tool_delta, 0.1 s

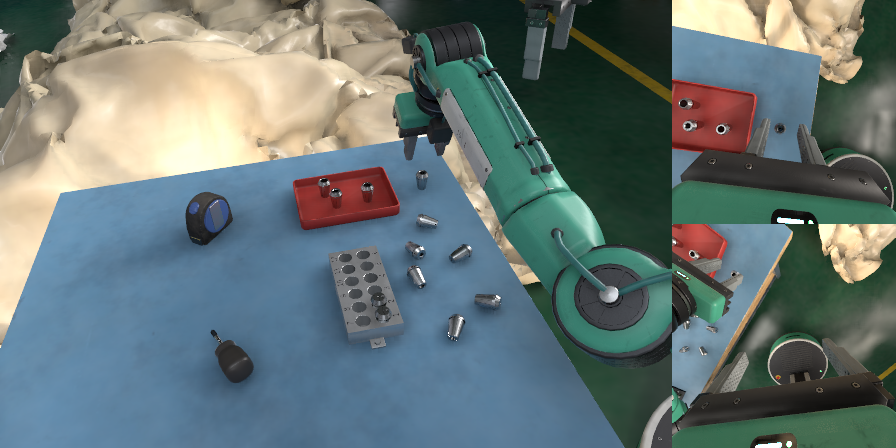R 279 326 769, 0 100 0, 58 0 82, 110. L 108 470 768, -7 91 41, 99 0 17, 40. Camera 545, -5 62 78, 100 7 0

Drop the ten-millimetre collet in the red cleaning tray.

R500500500500500500500 L489501520
